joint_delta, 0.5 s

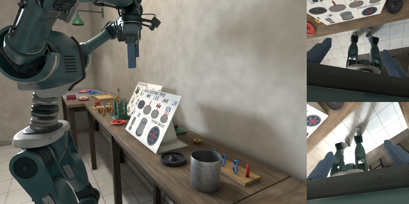R joints 123 47 -97 113 -63 97 -114, 377 -178 423, 0 0 -100, 0 -100 0, 110. L joints 132 41 -101 105 -56 98 -117, 386 159 471, 0 0 -100, 0 -100 0, 110. Torso joints 487. Base. Camera 410 -883 425, 5 98 -19, 100 -6 -2

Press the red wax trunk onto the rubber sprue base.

R501500501502501500502500 L501502501502501501501500 B620492559
